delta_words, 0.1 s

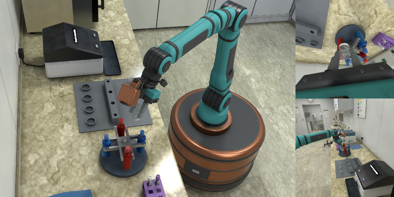R 37 1053 987, -29 90 -33, 76 1 -65, 32. Camera 1225, 5 70 71, 100 -8 0

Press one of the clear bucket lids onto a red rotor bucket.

R left 10 up 16 near 66 tipnear 1 ccw 2 close 31
